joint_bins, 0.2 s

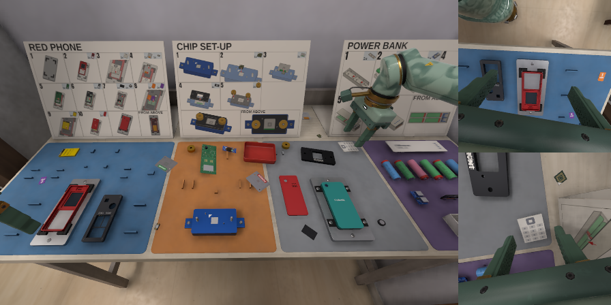R joints 104 45 -105 61 -110 97 -108, 611 -396 50, 0 1 -100, 100 6 0, 60. L joints 139 102 -116 136 141 -131 74, 307 410 120, -1 0 -100, 17 99 -1, 110. Torso joints 266. Base. Head 0 48. Camera 176 0 447, 67 0 -74, 0 -100 0

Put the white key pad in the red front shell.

127 128 128 128 128 127 128 140 128 128 128 128 128 128 128 255 128 128 128 128 128 128
